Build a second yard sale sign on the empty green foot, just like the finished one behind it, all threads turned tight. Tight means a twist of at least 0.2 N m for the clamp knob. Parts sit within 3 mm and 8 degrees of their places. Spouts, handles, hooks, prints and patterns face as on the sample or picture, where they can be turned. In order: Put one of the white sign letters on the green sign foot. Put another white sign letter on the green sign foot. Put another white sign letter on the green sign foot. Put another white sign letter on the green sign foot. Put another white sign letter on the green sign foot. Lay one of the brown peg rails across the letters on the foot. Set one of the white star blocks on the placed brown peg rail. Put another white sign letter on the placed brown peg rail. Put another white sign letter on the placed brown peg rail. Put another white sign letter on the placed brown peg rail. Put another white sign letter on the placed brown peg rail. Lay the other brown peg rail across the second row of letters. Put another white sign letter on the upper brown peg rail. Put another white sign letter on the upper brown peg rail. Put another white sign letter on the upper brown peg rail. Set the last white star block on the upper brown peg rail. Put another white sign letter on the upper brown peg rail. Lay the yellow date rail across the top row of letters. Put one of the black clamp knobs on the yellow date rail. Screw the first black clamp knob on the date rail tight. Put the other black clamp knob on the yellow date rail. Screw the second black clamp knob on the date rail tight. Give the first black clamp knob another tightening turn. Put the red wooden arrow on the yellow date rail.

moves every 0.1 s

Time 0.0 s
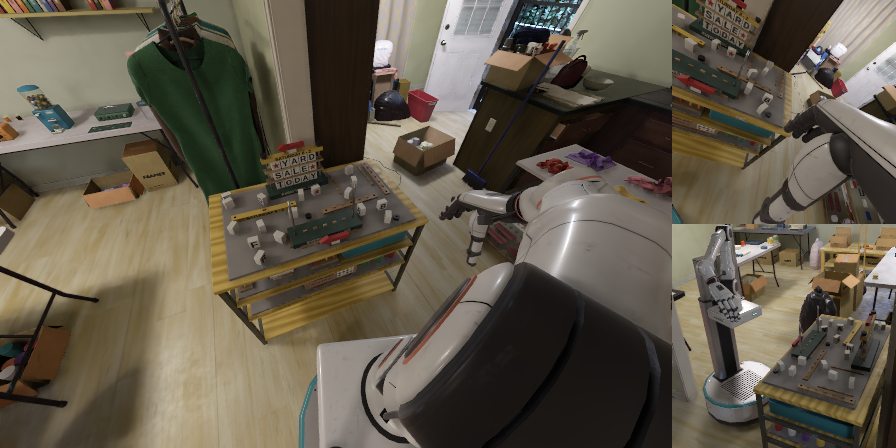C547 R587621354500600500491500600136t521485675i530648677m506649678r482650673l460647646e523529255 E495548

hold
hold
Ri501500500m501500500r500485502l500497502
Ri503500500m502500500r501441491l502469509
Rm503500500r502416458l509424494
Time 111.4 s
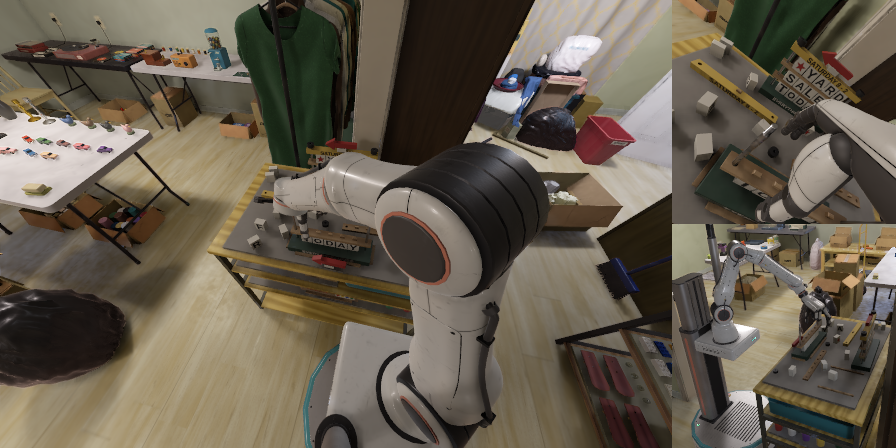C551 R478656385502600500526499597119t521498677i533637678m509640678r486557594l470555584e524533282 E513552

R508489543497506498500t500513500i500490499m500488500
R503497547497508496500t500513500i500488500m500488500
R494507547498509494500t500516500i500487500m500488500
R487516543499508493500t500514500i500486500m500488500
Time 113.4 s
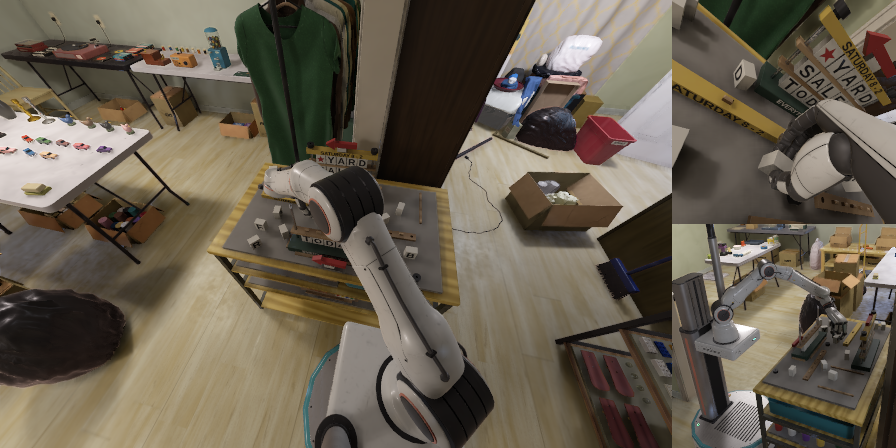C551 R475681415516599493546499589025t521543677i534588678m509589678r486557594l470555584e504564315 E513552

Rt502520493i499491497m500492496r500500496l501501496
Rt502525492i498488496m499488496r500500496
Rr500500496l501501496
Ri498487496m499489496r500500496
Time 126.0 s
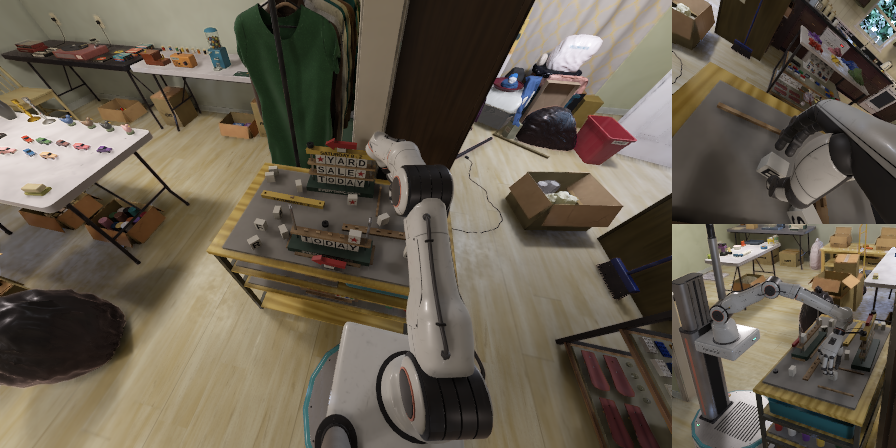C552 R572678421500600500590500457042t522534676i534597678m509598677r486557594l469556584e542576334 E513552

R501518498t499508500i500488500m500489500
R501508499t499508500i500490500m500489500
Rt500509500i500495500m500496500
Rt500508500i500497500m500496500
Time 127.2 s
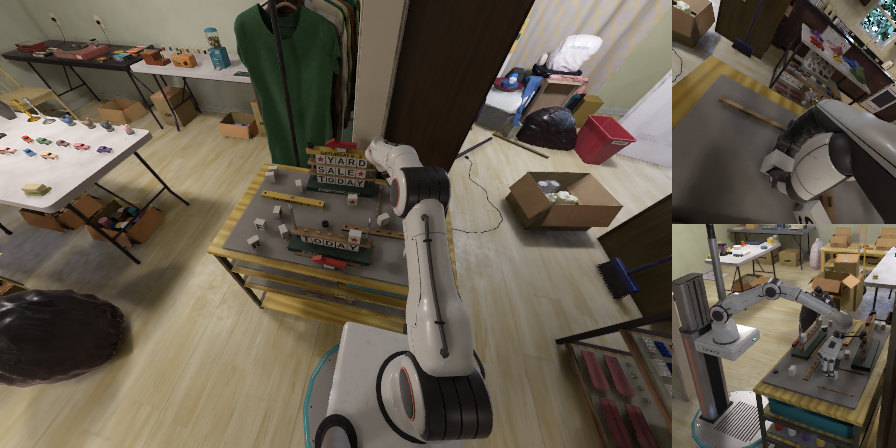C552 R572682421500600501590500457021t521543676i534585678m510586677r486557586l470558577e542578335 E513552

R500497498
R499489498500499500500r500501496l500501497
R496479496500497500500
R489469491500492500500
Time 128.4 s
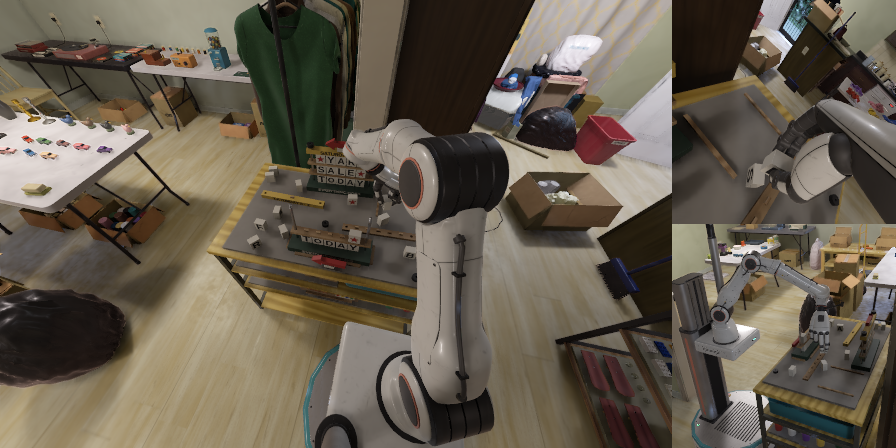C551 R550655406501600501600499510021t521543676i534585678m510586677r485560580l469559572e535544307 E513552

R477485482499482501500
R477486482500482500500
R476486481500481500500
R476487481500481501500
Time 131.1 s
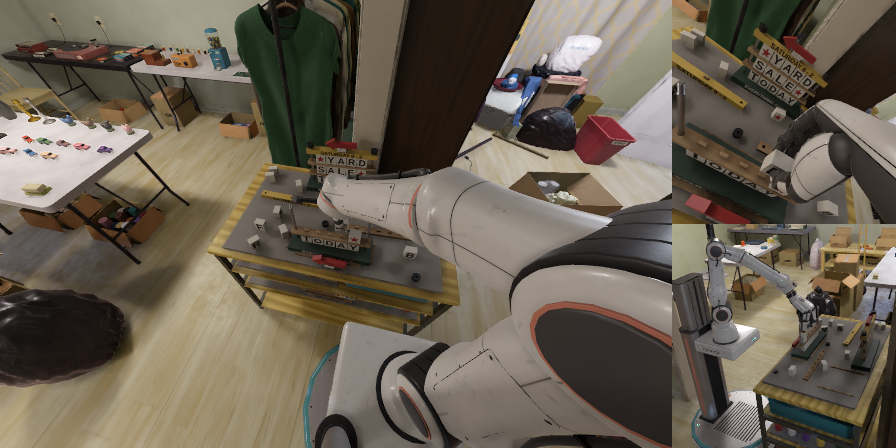C551 R505646372499600501526499596021t521543676i534585678m510586677r485560580l469559572e542527261 E513552

hold
hold
hold
R502501498501501500500
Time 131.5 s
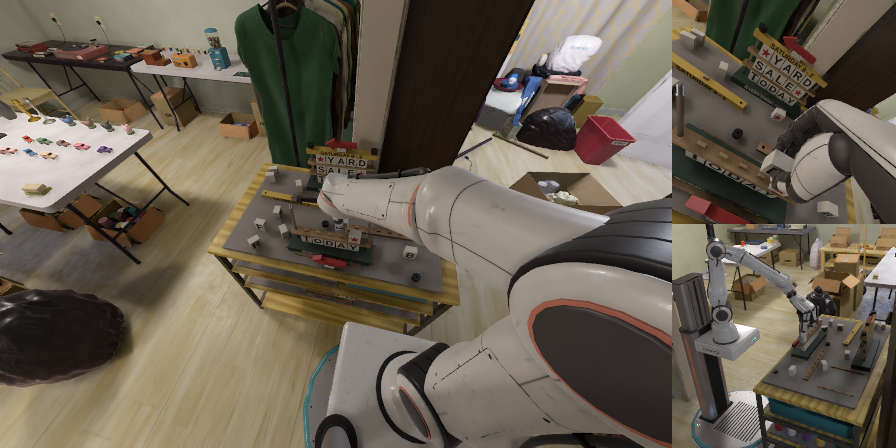C551 R505646372499600501527499596021t521543676i534585678m510586677r485560580l469559572e542527261 E513552

R504504498
R503511498
R502519499
R501525498
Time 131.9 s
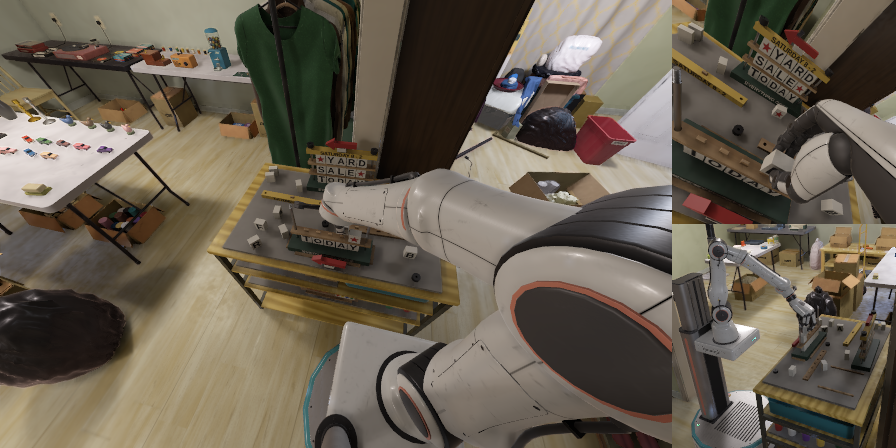C551 R506652372499600502527498596021t521543676i534585678m510586677r485560580l469559572e541527264 E513552

R501524498
R501517499
R501510499
R501506499
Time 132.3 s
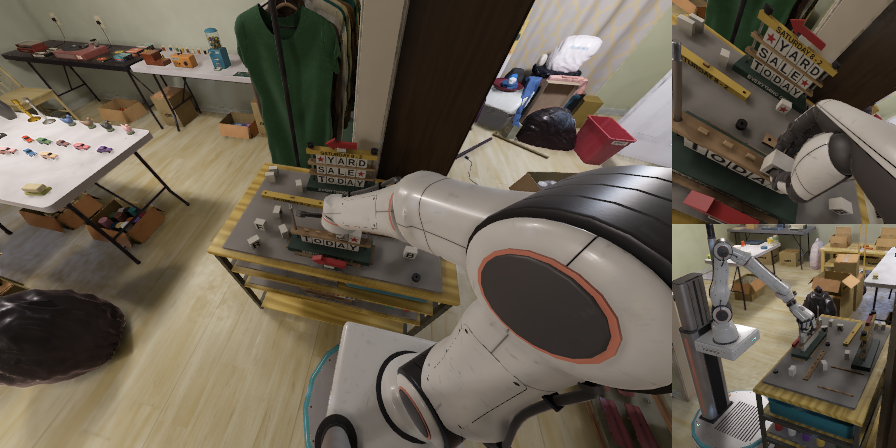C551 R506659372499600502527498596021t521543676i534585678m510586677r485560580l469559572e538528268 E513552

R501506499
R501504499
hold
R501501499
hold
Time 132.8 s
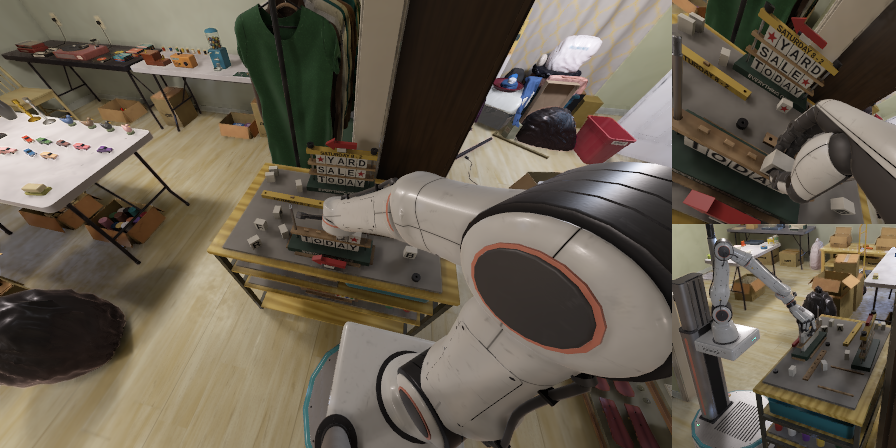C551 R506661372499600502527498596021t521543676i534585678m509587677r486560579l469559572e537528270 E513552

Rt502519495i499490497m499491497r500501499
R501500499t501507498i500497499m499497499r500501500
Rt500499500i500501500m500501500r500499500
R501499499t500499500i499501500r500499500
Rt500498500i499502500m501502500
Rt500498500i500502500m500502500
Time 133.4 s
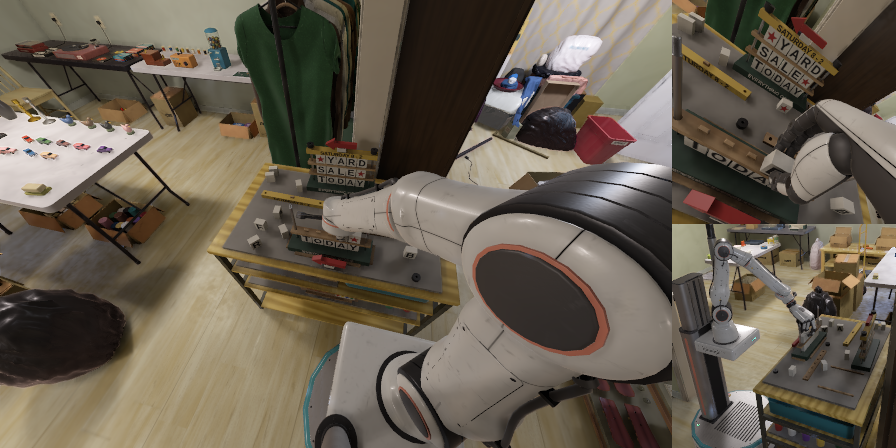C551 R506660372499600502527498596026t521541676i533588678m510589678r486559580l469559572e538528269 E513552

Rt500494500i500507500m500507500r500500502l500499502
Rt500495500i500508500r500499505
Rt500498500l501497507
R501497500m499502500r500498509l501499504
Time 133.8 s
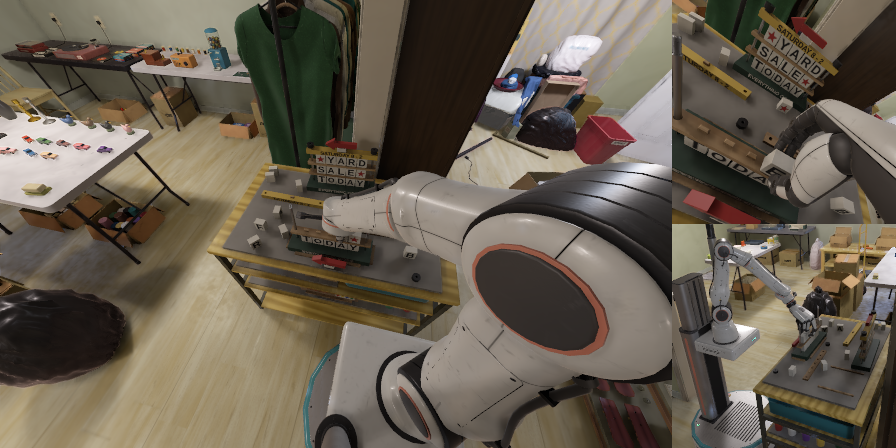C551 R506660372499600502527498596038t521536676i533596678m510595678r486558584l469557577e537528269 E513552

R500490500l501498508
R498481501500501500500r500499506
R494471504500505501500r500500503l501499505
R493467509499509502500r500500503
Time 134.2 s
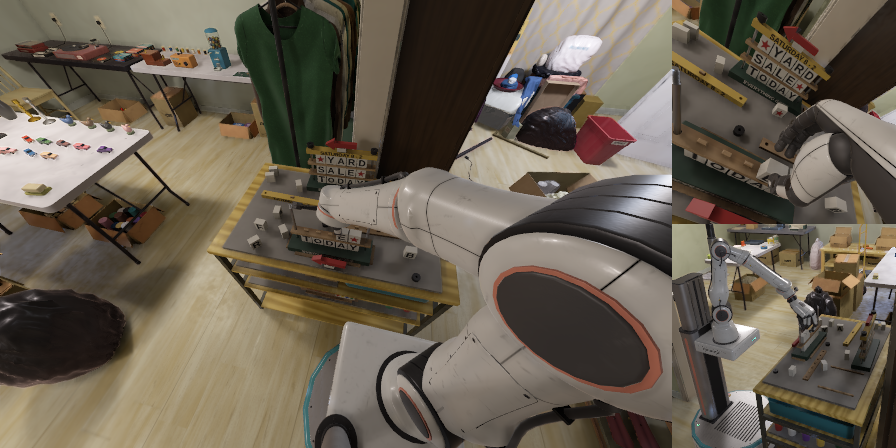C551 R504651373498600502532498595037t521537676i533596678m509596678r486557592l469556583e539527266 E513552

R502476520499512503500l501500502
R516491531500515503500
R526503536501516503500
R529510537503515503500
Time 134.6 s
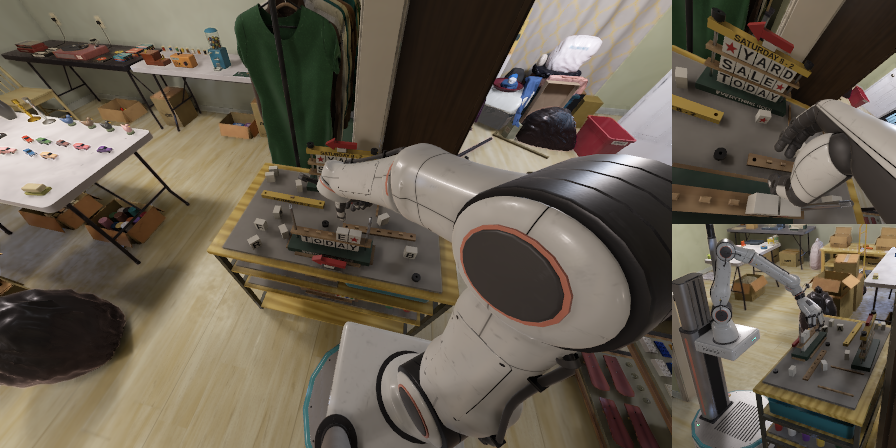C551 R511648387494600503552501585037t521537676i533596678m509596678r486557594l470556585e537529273 E513552

R527516537503516502500
R525521538503517502500
R520525533504515501500
R517528528504513501500
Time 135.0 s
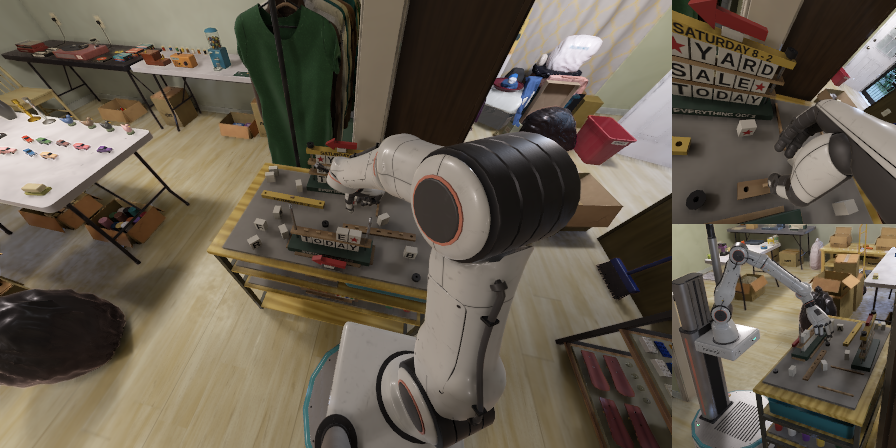C551 R520656401492599507569500573037t521537676i533596678m509596678r486557594l470556585e533534289 E513552

R511524520503509501500
R508517512502506500500
R504507505
R502501500502501500500
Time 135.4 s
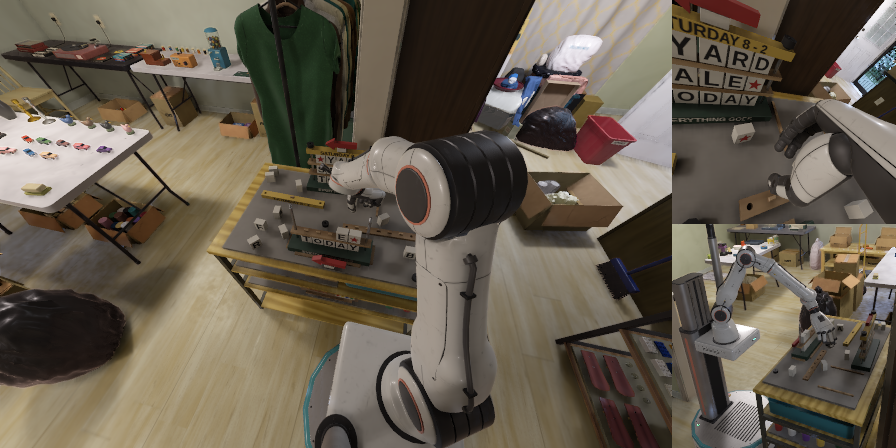C552 R523664407492599510575500566037t521537676i533596678m509596678r486557594l470556585e531539298 E513552

hold
hold
R500500499
hold
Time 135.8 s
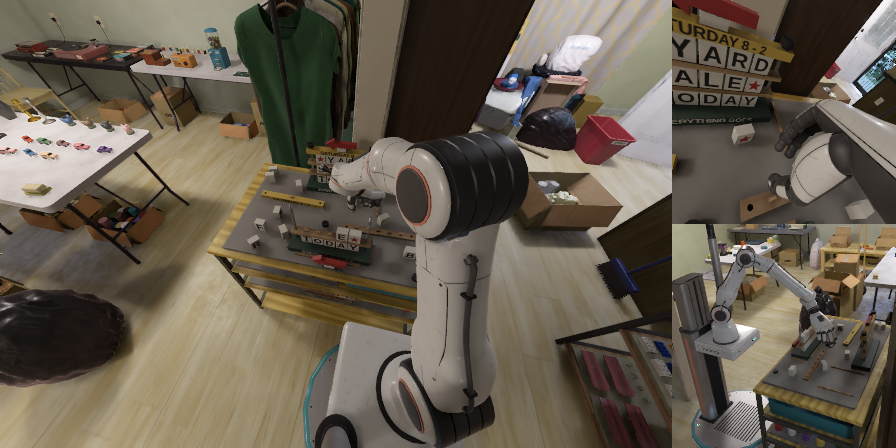C551 R523664408492599511576499566037t521537676i533596678m509596678r486557594l470556585e531539297 E513552

hold
R500499498
hold
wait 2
B500502500
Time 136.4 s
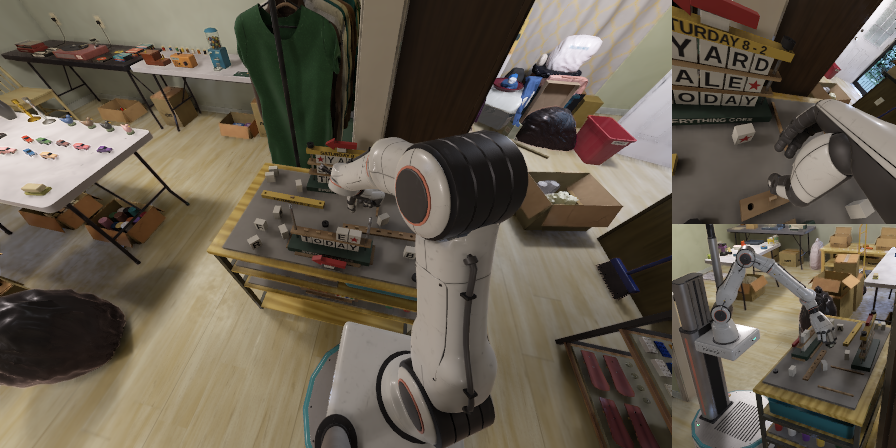C551 R523664408492599511576499565037t521537676i533596678m509596678r486557594l470556585e531539297 E513552

B500508500
B500516500
B500525500
B500533500
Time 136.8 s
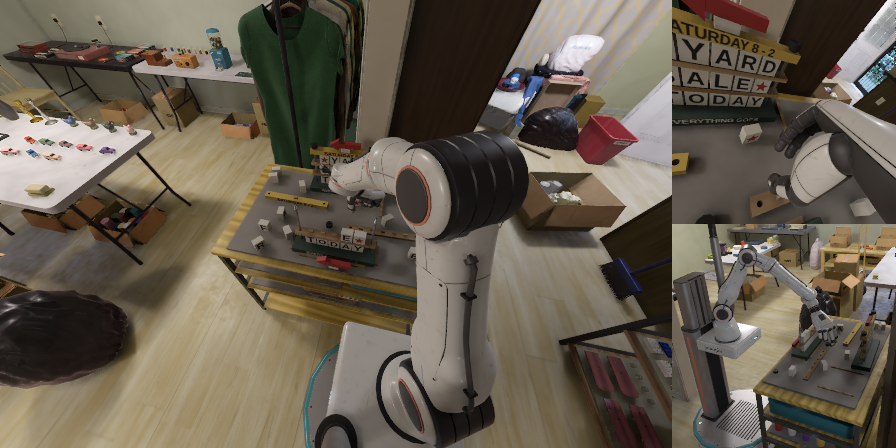C551 R523664408491599511576499566037t521537676i533596678m509596678r486557594l470556585e529539298 E513552

B500540500
B500547500
B500553500
B500557500
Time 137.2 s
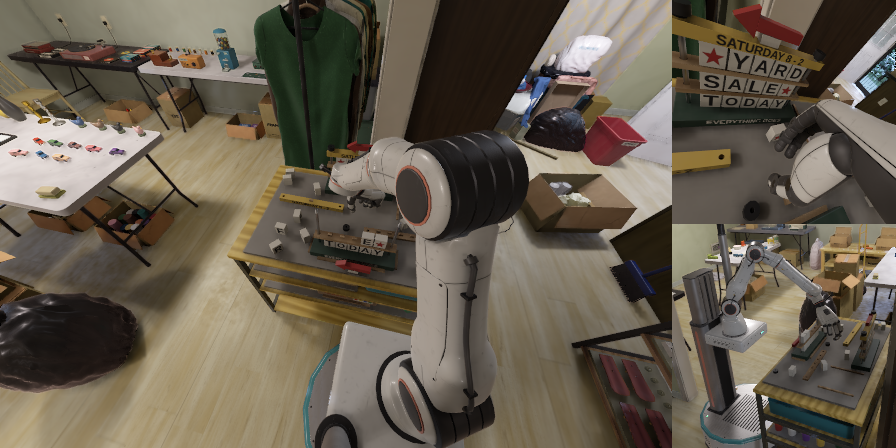C551 R523664408491599511576499566037t521537676i533596678m509596678r486557594l470556585e531539297 E513552

B500562501
B500567501
B500569500
B500571500
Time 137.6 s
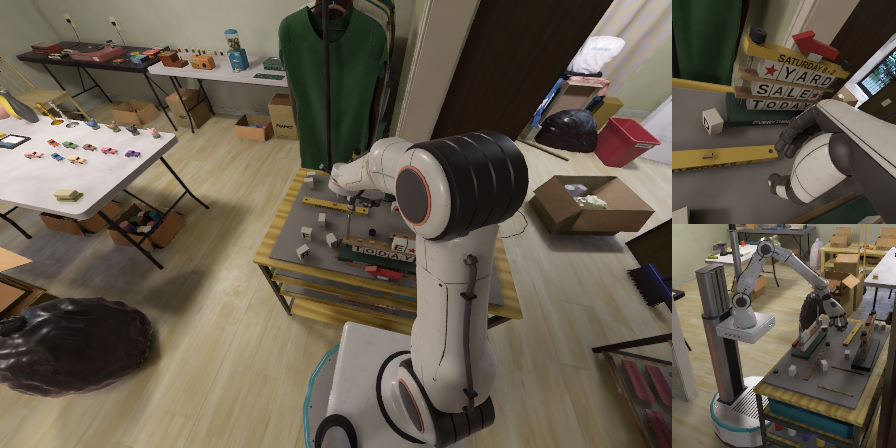C551 R523664408491599511576499566037t521537676i533596678m509596678r486557594l470556585e531539297 E513552

B500569500
B500570500
B500567500
B500564501
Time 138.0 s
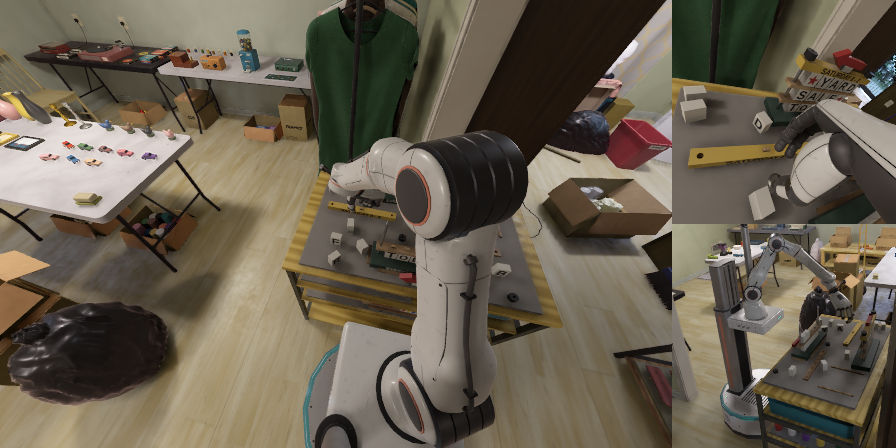C551 R523664407492599511576499565037t521537676i533596678m509596678r486557594l470556585e528539298 E513552

B500562501
B500556500
B500550500
B499544500
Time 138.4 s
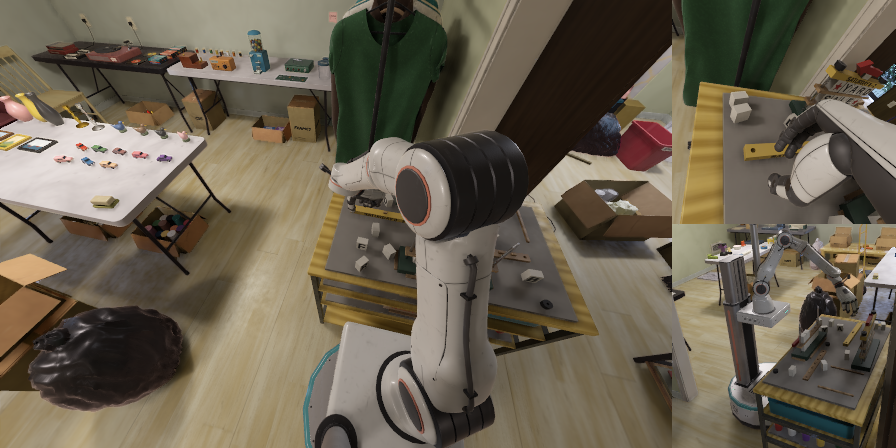C552 R523664407492599511576499565037t521537676i533596678m509596678r486557594l470556585e532539297 E513552

B499538500
R500499499500500500500 B500530500
R502499499 B501523500
B500515500
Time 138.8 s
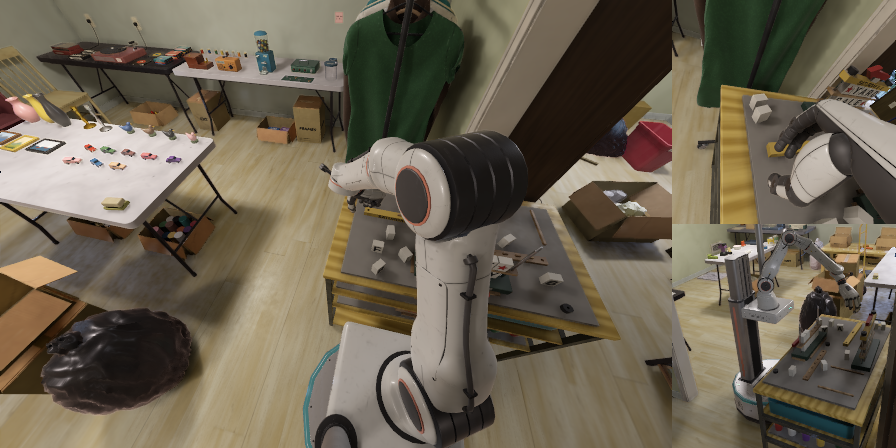C551 R523664407492599511576499565037t521537676i533596678m509596678r486557594l470556585e532539297 E513552

hold
hold
hold
hold
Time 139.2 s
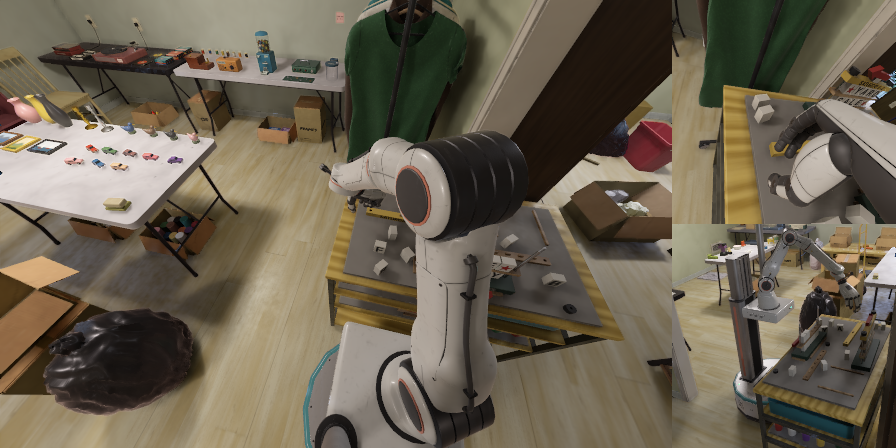C551 R523664408492599511576499565037t521537676i533596678m509596678r486557594l470556585e531539297 E513552

hold
E494500
E472498
E440495
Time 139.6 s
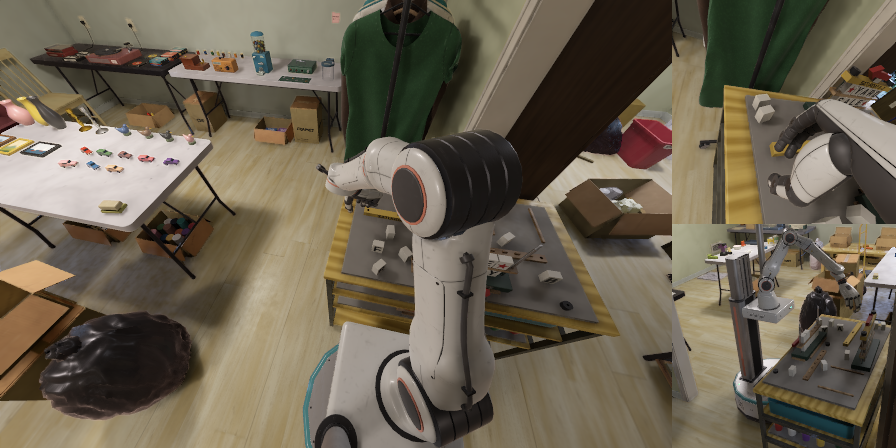C551 R517664408491599511573499568037t521537676i533596678m509596678r486557594l470556585e529539299 E511552

E407492
E385490
E378489
E389490
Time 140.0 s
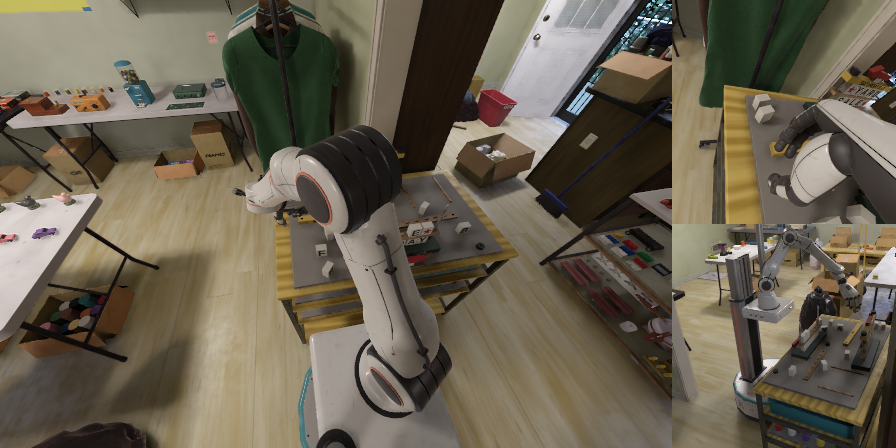C549 R441665398488599506537499593037t521537676i533596678m509596678r486557594l470556585e499539304 E485550

E416493
E451496
hold
hold
